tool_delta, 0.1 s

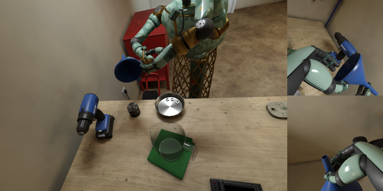R -161 324 501, -10 -83 -56, -93 28 -26, 12, tips 13 26 105, 18 50 106, 4 50 105. L -56 279 409, -74 30 60, 47 -40 79, 34, tips 13 -16 105, 18 -63 105, 3 -63 105. Camera 603, -17 75 64, 97 22 0

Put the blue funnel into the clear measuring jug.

R500500500500500500488t502514496i499490496m500496498 L502497516498500499490t500494500i500505500m500505500
